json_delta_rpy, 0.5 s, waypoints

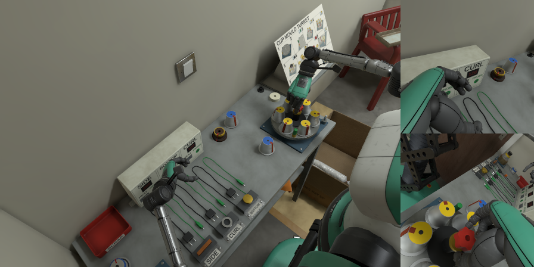R 398 -454 128, 1 1 -100, -15 99 1, 28, tips 15 17 125, 15 76 126, 7 44 74, -10 40 66, -21 39 59. L 555 70 163, -25 -66 -71, -94 35 0, 54, tips 15 -12 125, 24 -81 126, 7 -81 125, -10 -40 66, -22 -39 59. Base. Camera 145 384 1000, 45 -43 -78, -77 -63 -10

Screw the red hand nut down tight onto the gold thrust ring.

{"right": {"position": {"x": -0.5, "y": -0.2, "z": -0.9}, "rotation": {"roll": -0.3, "pitch": 0.2, "yaw": 43.6}, "grip": 0.07, "thumb": {"thumb_x": 0.4, "thumb_y": 7.0, "thumb_z": -1.3}, "index": {"index_x": 0.5, "index_y": -11.0, "index_z": -0.8}, "middle": {"middle_x": 0.0, "middle_y": 0.1, "middle_z": 0.2}, "ring": {"ring_x": 0.0, "ring_y": 0.2, "ring_z": -0.4}, "little": {"little_x": 0.3, "little_y": 0.0, "little_z": 0.0}}, "left": {"position": {"x": -0.2, "y": 0.2, "z": 0.1}, "thumb": {"thumb_x": 0.1, "thumb_y": 0.6, "thumb_z": 0.0}, "index": {"index_x": 0.0, "index_y": -0.2, "index_z": 0.0}, "ring": {"ring_x": 0.0, "ring_y": -0.1, "ring_z": 0.1}, "little": {"little_x": 0.5, "little_y": -0.3, "little_z": -0.9}}, "base": {"forward": 0.0, "left": 0.1, "turn_left": 0.0}}
